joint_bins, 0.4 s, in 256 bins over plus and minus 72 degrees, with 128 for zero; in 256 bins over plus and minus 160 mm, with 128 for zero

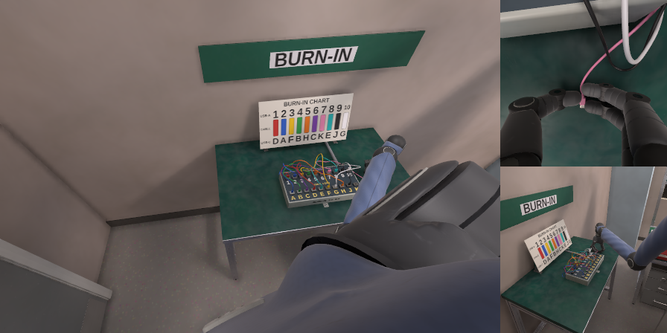R joints 8 21 67 75 10 -96 -42, 337 -964 2, 2 -2 -100, 81 -59 2, 1, tips 0 -15 158, 15 6 160, -15 13 160. Torso joints 944. Base. Head -35 50. Camera 116 -54 955, 52 -36 -77, -57 -82 0

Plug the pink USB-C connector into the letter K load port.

128 128 128 129 128 127 128 0 128 128 128 128 128 128 128 128 128 128 128 128 128 128 128
